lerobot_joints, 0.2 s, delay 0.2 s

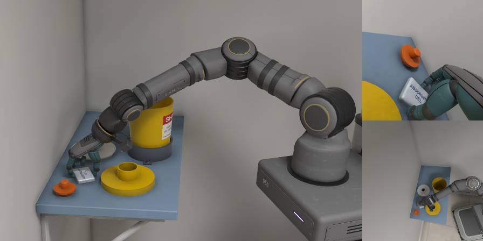R joints 62 69 65 82 86 -39 -150, 606 -212 13, -1 -19 -98, 100 -9 1, 26, tips 13 12 105, 12 64 105, 5 37 58. Torso joints 489. Base. Camera 776 941 652, -32 -86 -39, -94 33 4
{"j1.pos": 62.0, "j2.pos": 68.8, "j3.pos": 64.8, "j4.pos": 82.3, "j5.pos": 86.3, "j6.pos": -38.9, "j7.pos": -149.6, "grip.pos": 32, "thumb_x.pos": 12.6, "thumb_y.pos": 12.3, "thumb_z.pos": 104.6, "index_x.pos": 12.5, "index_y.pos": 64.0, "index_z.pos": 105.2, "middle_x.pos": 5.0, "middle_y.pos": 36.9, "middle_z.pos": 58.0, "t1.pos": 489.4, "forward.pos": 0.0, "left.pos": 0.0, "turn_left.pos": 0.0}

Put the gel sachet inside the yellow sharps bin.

{"j1.pos": 64.6, "j2.pos": 65.8, "j3.pos": 67.6, "j4.pos": 83.9, "j5.pos": 90.3, "j6.pos": -41.1, "j7.pos": -152.4, "grip.pos": 15, "thumb_x.pos": 13.0, "thumb_y.pos": 15.7, "thumb_z.pos": 104.1, "index_x.pos": 13.1, "index_y.pos": 60.0, "index_z.pos": 104.9, "middle_x.pos": 5.0, "middle_y.pos": 36.9, "middle_z.pos": 55.5, "t1.pos": 489.5, "forward.pos": 0.0, "left.pos": 0.0, "turn_left.pos": 0.0}
